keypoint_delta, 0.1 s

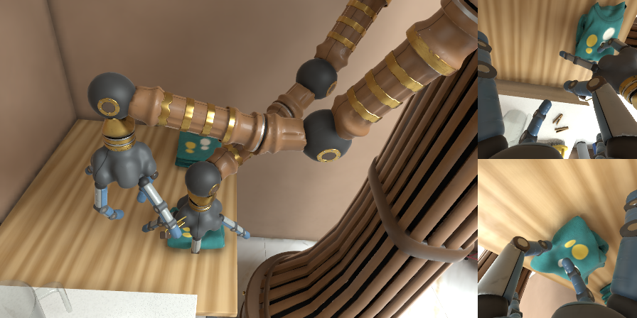R -36 766 564, -4 98 18, -2 -18 98, 36, tips 0 -28 179, 146 0 158, 0 28 178, -146 0 157. L -188 566 488, 0 100 0, 58 0 82, 43, tips 0 31 179, 146 0 157, 0 -31 178, -146 0 157. Camera 827, 7 63 77, 99 -12 0

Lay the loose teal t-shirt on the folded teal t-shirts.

R504485501496500494497499503t500500500i500500500m500500500r500500501 L500500500502501503497501496t500500500i499500501m500501500r500500500
